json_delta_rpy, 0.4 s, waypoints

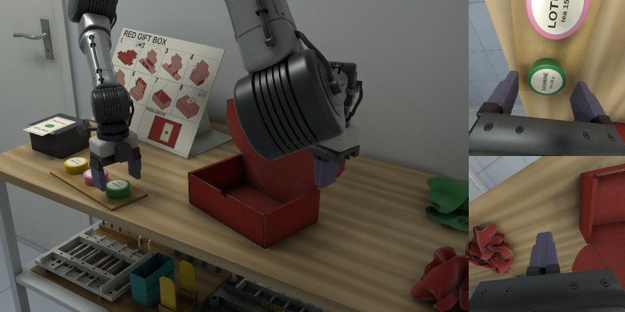R 251 -226 1022, 0 0 -100, -40 92 0, 0. L -82 132 901, 0 0 -100, 91 40 0, 78. Base. Camera -171 -1025 1472, 27 87 -42, 95 -30 0

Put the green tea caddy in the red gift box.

{"right": {"position": {"x": 0.1, "y": -0.2, "z": -0.1}}, "left": {"position": {"x": -1.2, "y": 0.9, "z": -21.4}, "grip": 0.56}}
